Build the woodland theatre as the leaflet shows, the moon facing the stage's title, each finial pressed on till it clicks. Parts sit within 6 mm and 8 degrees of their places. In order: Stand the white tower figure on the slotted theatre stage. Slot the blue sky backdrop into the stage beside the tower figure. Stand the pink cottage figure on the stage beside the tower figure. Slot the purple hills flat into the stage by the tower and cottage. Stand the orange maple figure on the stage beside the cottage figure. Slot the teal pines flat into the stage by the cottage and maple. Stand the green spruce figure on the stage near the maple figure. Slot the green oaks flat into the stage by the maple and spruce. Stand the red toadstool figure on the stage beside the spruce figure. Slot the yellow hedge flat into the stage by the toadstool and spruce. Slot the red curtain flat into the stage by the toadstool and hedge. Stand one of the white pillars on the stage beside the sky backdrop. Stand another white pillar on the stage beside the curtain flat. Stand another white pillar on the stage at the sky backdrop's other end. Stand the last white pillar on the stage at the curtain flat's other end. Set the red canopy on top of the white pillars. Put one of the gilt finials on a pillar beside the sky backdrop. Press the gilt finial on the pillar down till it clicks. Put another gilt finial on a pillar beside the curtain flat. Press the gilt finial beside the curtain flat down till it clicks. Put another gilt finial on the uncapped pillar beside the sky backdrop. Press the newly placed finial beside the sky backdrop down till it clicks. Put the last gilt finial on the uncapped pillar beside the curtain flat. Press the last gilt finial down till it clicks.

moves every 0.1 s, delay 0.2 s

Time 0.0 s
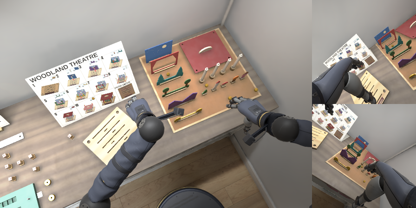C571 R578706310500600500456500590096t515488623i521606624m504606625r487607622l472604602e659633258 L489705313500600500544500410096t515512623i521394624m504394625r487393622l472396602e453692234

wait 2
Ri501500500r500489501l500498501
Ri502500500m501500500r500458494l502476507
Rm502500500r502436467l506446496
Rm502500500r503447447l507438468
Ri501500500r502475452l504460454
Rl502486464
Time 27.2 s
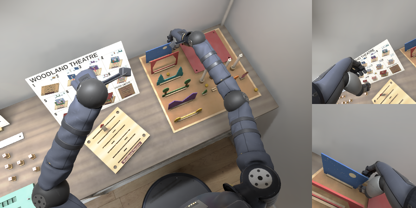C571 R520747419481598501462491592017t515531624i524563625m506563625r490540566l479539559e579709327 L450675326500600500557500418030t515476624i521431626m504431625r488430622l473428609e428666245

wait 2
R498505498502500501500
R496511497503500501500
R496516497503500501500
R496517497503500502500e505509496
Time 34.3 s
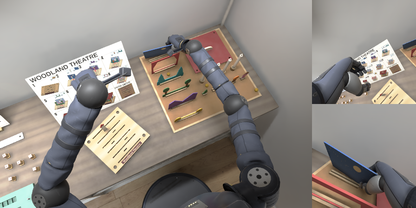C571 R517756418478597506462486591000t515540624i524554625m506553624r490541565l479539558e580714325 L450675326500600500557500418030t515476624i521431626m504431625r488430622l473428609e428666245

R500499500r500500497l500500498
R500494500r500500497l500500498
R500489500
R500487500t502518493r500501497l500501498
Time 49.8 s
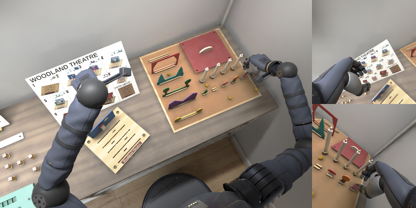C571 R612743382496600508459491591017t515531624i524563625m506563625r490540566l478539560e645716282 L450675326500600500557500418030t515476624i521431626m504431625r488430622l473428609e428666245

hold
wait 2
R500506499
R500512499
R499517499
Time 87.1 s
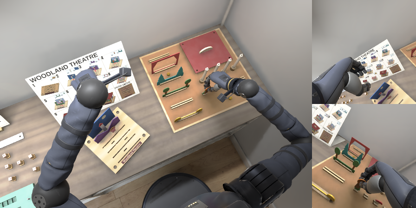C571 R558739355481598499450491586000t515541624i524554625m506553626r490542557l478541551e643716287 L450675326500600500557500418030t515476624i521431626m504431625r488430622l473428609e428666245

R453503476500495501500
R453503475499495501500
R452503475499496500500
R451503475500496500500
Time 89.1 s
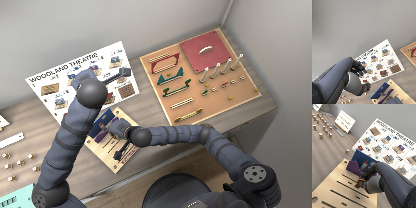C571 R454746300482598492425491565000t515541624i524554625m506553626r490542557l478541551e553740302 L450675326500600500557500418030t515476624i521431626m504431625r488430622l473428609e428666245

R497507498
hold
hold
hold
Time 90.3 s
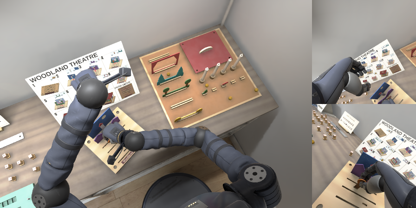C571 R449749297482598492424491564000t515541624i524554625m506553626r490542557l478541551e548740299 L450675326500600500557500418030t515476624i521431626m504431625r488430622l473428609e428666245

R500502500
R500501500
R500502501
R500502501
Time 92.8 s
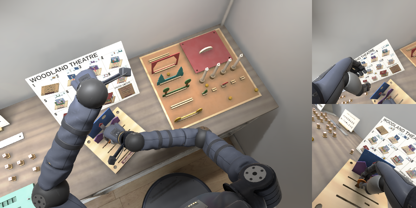C571 R449754298482598492424491564003t515538625i524556625m506556626r490543556l478541551e550741298 L450675326500600500557500418030t515476624i521431626m504431625r488430622l473428609e428666245

Ri500503501r500499503l501498505
Rr500498507l500499504
hold
Rr500500504l500500502
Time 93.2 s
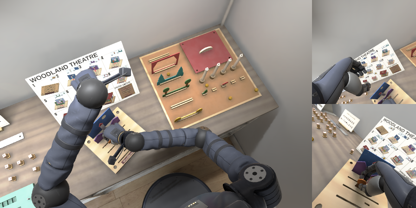C571 R449754298482598492424491564011t514534625i524561626m506560626r490541559l478540554e550741298 L450675326500600500557500418030t515476624i521431626m504431625r488430622l473428609e428666245

R501500499i499500499r500500502
R502500499r500500502
Rr500500502l501500502
Rr500500502
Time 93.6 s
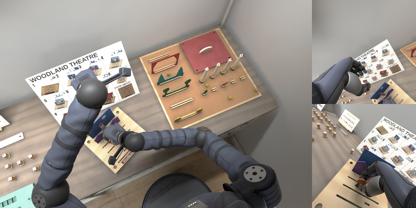C571 R449754297482598492424491564012t515533624i524560625m506560626r490541564l478540557e550741298 L450675326500600500557500418030t515476624i521431626m504431625r488430622l473428609e428666245

hold
Rl500500501
hold
R500499499
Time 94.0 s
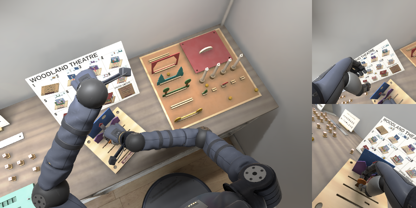C571 R449754297482598492424491564012t515533625i523560625m506560626r490541566l479540559e550741298 L450675326500600500557500418030t515476624i521431626m504431625r488430622l473428609e428666245

R501494500
R502486502
R502478503
R503473503t500498500i500502500m500502499
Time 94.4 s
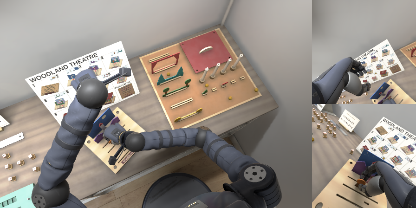C571 R450751298482598492424491564012t515533625i523560625m506560626r490541566l478540559e550740299 L450675326500600500557500418030t515476624i521431626m504431625r488430622l473428609e428666245

R507470506500501500500
R512470511e502484519
R522481523500503501500m500501500e519484526
R533491534499505501500e533492522
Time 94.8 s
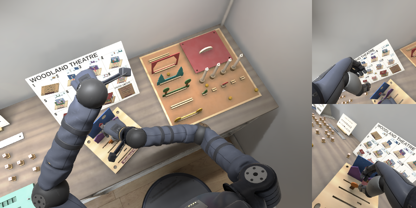C571 R453739301482598492424491565015t514531625i523562625m506562625r490541566l478540559e548735304 L450675326500600500557500418030t515476624i521431626m504431625r488430622l473428609e428666245

R538496538499505501500e538498515
R538497538499505500500
R537497538499505500500
R537497538500505500500e535502504
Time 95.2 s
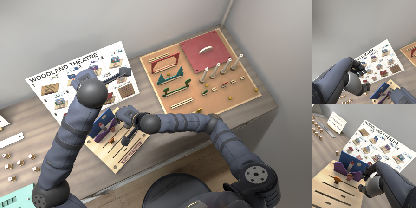C571 R466736314480598493429490570016t514531624i523562625m506562625r490541566l478540559e560733311 L450675326500600500557500418030t515476624i521431626m504431625r488430622l473428609e428666245

R537497538500505501500
R538497538499505501500
R538497538499505500500
R537497538500505500500
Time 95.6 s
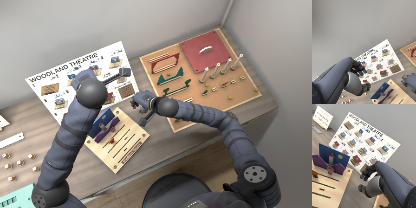C571 R482734331478597493435490575016t514531624i523562625m506562625r490541566l478540559e576733313 L450675326500600500557500418030t515476624i521431626m504431625r488430622l473428609e428666245

R537497538500505501500
R537497538499505501500
R537496538499506500500
R538497538500506500500
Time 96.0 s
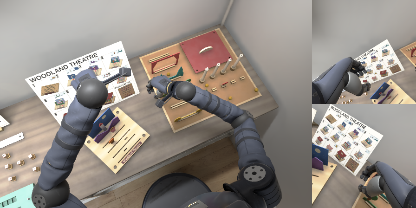C571 R501733351476597494441491580016t514531624i523562625m506562625r490541566l478540559e594729315 L450675326500600500557500418030t515476624i521431626m504431625r488430622l473428609e428666245

R538497538500505501500
R537497538500505501500
R537498538500505500500
R537500538500506500500
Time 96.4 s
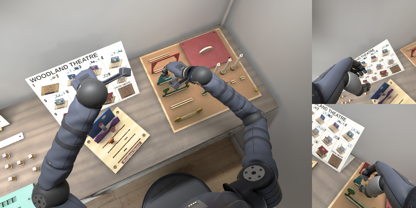C571 R517732368475597495448491585016t514531624i523562625m506562625r490541566l478540559e604725314 L450675326500600500557500418030t515476624i521431626m504431625r488430622l473428609e428666245

R535510535499507501500
R530522530499507501500
R521534521500506501500
R512538512500506501500
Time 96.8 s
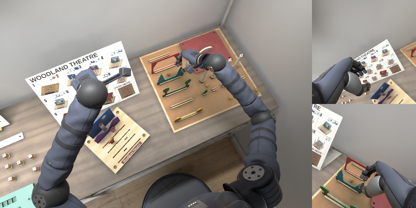C571 R532736383474596496456491590016t514531624i523562625m506562625r490541566l478540559e610723313 L450675326500600500557500418030t515476624i521431626m504431625r488430622l473428609e428666245

R504531504500504500500
R500519501500502500500
R499509499
R500503499500501500500
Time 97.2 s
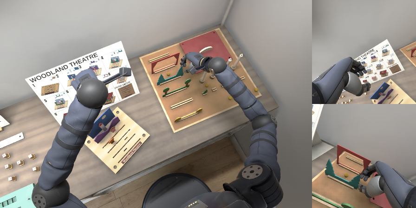C571 R535748387473596498462491592016t514531624i523562625m506562625r490541566l478540559e612726310 L450675326500600500557500418030t515476624i521431626m504431625r488430622l473428609e428666245

hold
hold
hold
R498505499
R497511499
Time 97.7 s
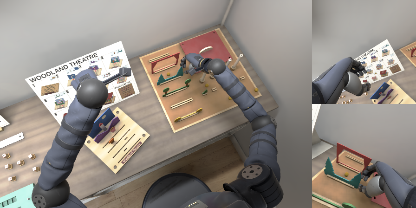C571 R535750387472596498463491592016t514531624i523562625m506562625r490541566l478540559e612727309 L450675326500600500557500418030t515476624i521431626m504431625r488430622l473428609e428666245

R496516499
R495517500501501500500
R496515499
R497511499
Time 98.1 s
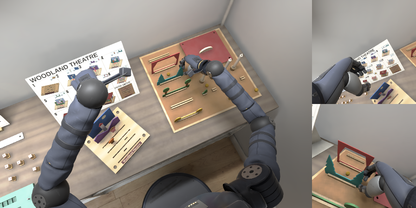C571 R534755386472596498463491592016t514531624i523562625m506562625r490541566l478540559e610730308 L450675326500600500557500418030t515476624i521431626m504431625r488430622l473428609e428666245

R498506500
R499502500
hold
Rt501505500i500497500m500496500
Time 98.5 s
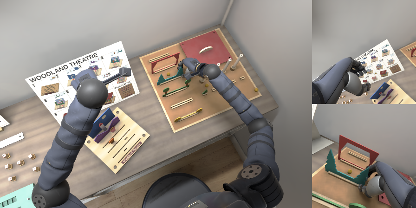C571 R533759386472596499463491593016t514531624i523562625m506562625r490541566l478540559e609731307 L450675326500600500557500418030t515476624i521431626m504431625r488430622l473428609e428666245

Ri500496500
Rt500505500m500495500
Rt500505500i500496500m500495500
Rt500505500i500496500m500495500
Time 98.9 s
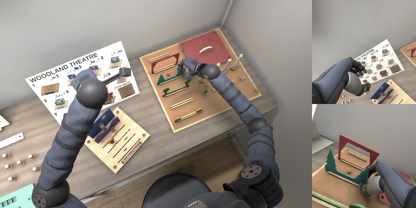C571 R533759386472596499463491593009t515535624i523560625m506559625r490541566l478540559e609731307 L450675326500600500557500418030t515476624i521431626m504431625r488430622l473428609e428666245

Rt500505500i500496500m500495500
Rt500505500i500495500m500495500
Rt500500499i500495500m500500499
Rt500504499i500499500m500498499
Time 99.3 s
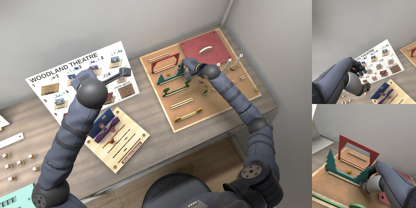C571 R533759386472596499463491593001t515539625i523555625m507555626r490541566l478540559e609731307 L450675326500600500557500418030t515476624i521431626m504431625r488430622l473428609e428666245

Rt501511496i499498498m499495497r500500499l501500499
Rt502519493i498495497m499492497r500500497l501500498
Rt502523491i498491496m499490495
Rt502521491r500500497l501500497
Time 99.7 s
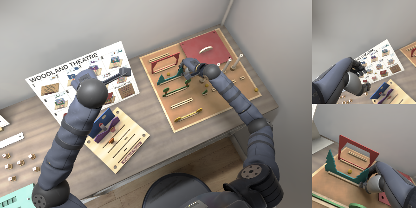C571 R533759386472596499463491593000t515541624i523554625m506554625r490541565l479540558e609731307 L450675326500600500557500418030t515476624i521431626m504431625r488430622l473428609e428666245

Rt502520492m499489495r500500497
R500499500l501500498
R500494500r500500497l500500498
R500489500
R500487500r500501497l500500498
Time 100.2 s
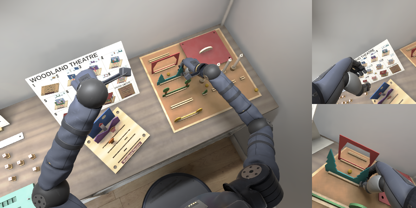C571 R533759386472596499463491593000t515542624i524554625m506554626r490540562l479540555e609731307 L450675326500600500557500418030t515476624i521431626m504431625r488430622l473428609e428666245

R500488500
R500492500r500501497l500501498
hold
hold
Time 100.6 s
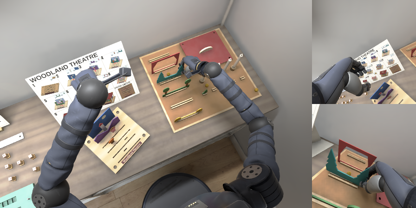C571 R533754386472596499463490593000t515541624i524554625m506554626r490541559l479540553e610729308 L450675326500600500557500418030t515476624i521431626m504431625r488430622l473428609e428666245

Rr500501499l500501499
R500499499
R500493499500499500500
R498486498500497500500
R492476493500494500500
